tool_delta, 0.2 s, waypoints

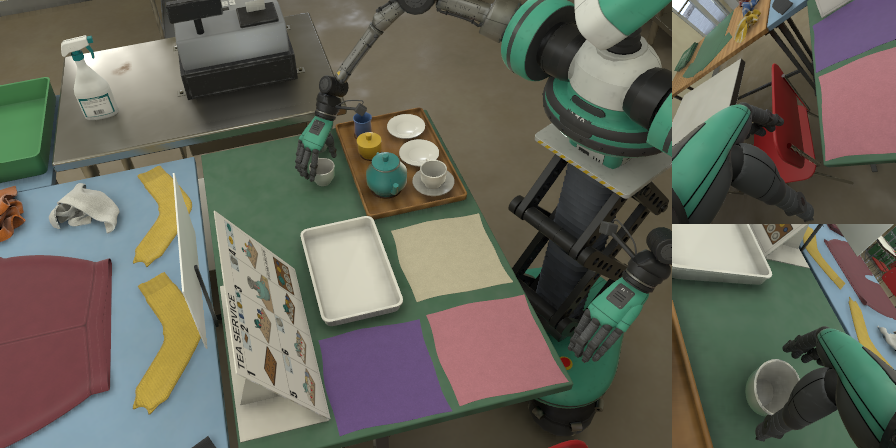R -130 1218 1357, 1 100 0, -60 0 -80, 95, tips 15 -8 124, 21 101 126, 4 101 126, -13 102 122, -28 101 104. L 426 1113 709, 0 100 -1, 81 0 58, 96, tips 15 12 123, 21 -106 124, 4 -106 125, -13 -107 122, -28 -104 102. Base. Camera 1282, -5 73 68, 100 7 0

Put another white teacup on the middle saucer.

R499499505500500500501t500500500i500500500m500500500r500500500l500500500 L500500500 B500500500
